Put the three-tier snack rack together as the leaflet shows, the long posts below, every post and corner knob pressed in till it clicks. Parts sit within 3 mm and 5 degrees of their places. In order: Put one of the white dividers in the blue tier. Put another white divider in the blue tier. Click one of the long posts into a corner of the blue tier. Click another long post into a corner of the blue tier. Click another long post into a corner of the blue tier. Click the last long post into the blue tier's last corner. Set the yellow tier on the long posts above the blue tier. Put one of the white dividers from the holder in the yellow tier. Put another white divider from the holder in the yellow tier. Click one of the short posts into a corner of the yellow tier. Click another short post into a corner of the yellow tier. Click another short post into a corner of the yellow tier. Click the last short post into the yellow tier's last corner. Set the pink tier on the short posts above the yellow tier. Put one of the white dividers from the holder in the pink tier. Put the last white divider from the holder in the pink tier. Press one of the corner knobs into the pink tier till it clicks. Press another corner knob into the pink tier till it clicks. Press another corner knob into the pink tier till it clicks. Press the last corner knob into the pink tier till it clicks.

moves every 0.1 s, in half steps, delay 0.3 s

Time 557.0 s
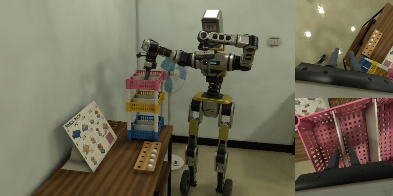C518 R497611698480598504522500598027e501565767 L585592665505592461401501490029e653552682

R523410523e522454508
R525410526e527448515
R527410528e534444514
R527412528e533452513
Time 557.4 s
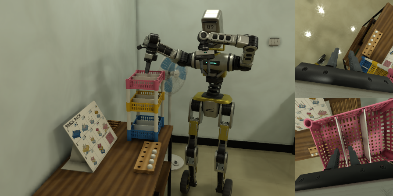C518 R499594700480598504522501598027e506557768 L585592665505592461401501490029e653552682

R523412530e531458511
R519412531e542448515
R517410532e562434520
R517410532e579430520
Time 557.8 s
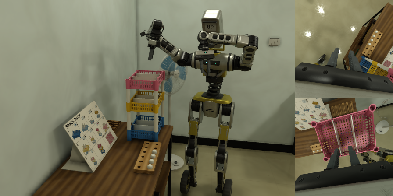C518 R505574706480598504522501598027e513546771 L585592665505592461401501490029e653552682

R514432525e568446513
R506468511e534476504
R498494501
hold
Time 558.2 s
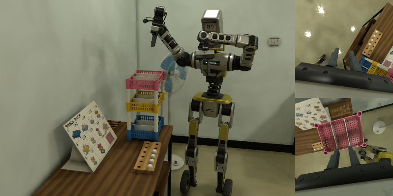C518 R509555713480598504522501598027e527533775 L585592665505592461401501490029e653552682

hold
B500500503
B500500512
B500500526
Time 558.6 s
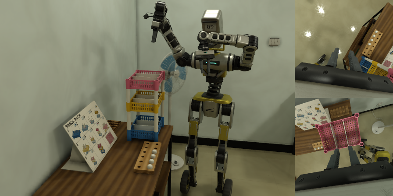C518 R509553714480598504522500598027e528532775 L584592665505592461401501490029e653552682

L502500499 B500500539
R503500498 B500500550
R503500498 L504500499 B500500559
B500500566
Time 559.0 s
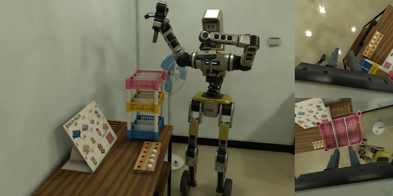C518 R512553708480598503517500599027e528532768 L590592663507592461401501484029e660552684

B500500571
B500500573
R500500500500498500500 B500500573
B500500570
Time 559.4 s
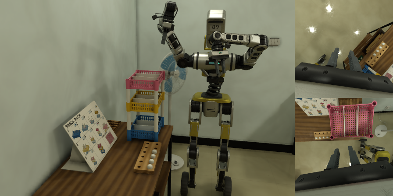C518 R527553688480598499498500600027e532532749 L613592658514592463406501466029e678552693

R500500500500500500500 B500500565
B500500558
B500500548
R498500501 B500500537
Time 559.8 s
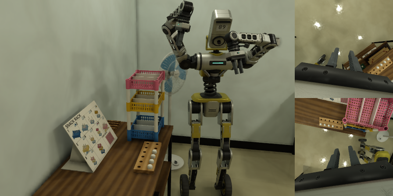C518 R549553669481598495475500597027e540532730 L639592659522592467416501446029e694552707

L497500500 B500500524
B500500510
R496500501 L496500498 B506500497
L497500500 B517500485
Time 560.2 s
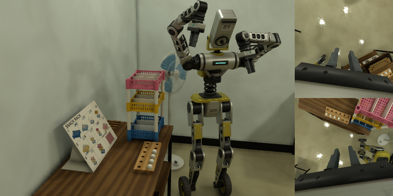C518 R564553660481598492462500593027e545532720 L655592662526592471424501435029e702552716

B531499473
R499504493 L499504493 B543498462
B552498455
B558498450
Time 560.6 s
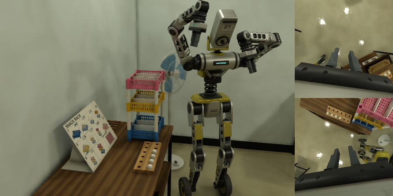C518 R562552657481598492464501593027e544532717 L653592657525592470422501437029e700552706

R500500500500502500500 B559497449
B557497450
B552498455
B543499462
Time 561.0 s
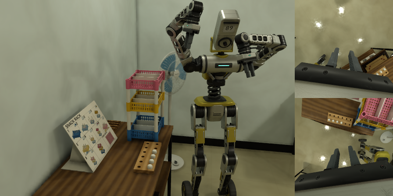C518 R549553643480598495478500598027e539532705 L638592630521592467414501449029e691552670

B531499472
B517499484
R501498504 L502496506 B505500494
B499500495
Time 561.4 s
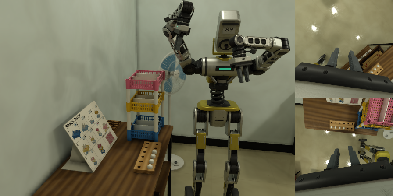C518 R535553632480598498492500600027e534532696 L622593608517592465408501460029e681552643

B499500490
B500500483
B501500476
R498500501 B501500469
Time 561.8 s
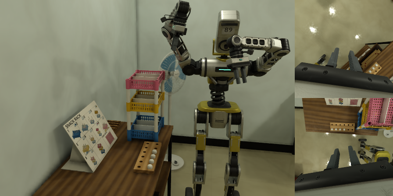C518 R532553633480598499494500600027e533532697 L619592606515592464407501463029e679552641

L498500501 B501500463
B500500457
B500500452
B500500447
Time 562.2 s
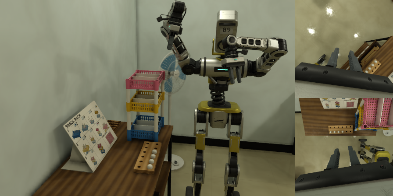C518 R525553640480598500503500600027e531532705 L609592607512592463404501470029e671552636

B500500442
R498500501 B500500437
L498500501 B500500433
B500500430
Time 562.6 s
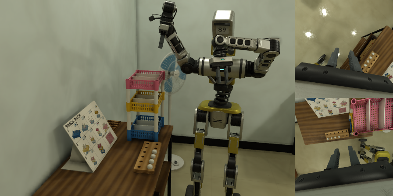C518 R513553657480598503518500598027e530532721 L591592611507592461401501485029e657552630

B500500427
B500500423
B500500421
B500500419
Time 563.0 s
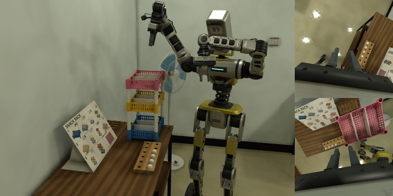C518 R502553682481598507538500592027e531532742 L568592620498592461400501506029e636552625

R501500502 B500500418
B500500417
B500500417
B500500417
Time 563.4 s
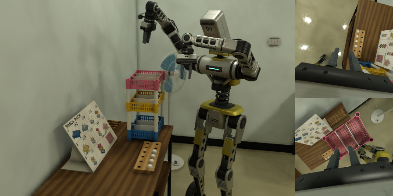C518 R495553713484598512560500580027e539532764 L545592637489592462405501531029e611552626

B500500418
B500500420
B500500421
L500500500 B500500423
